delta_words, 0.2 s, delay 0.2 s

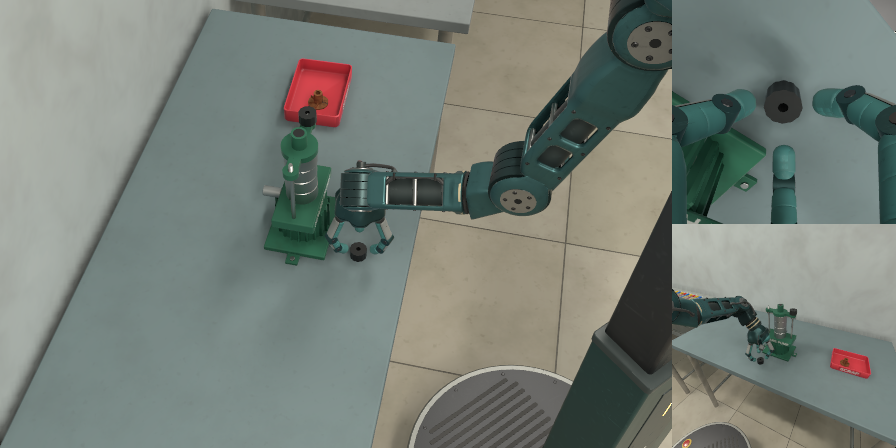R 43 1314 971, 1 100 0, -4 0 -100, 47, tips 0 -32 152, 28 16 152, -28 16 152. Base. Camera 1363, 0 79 61, 100 0 0

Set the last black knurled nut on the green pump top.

R left 1 down 13 tipaway 0 close 1t500500500i500500500m500499500 B500500500
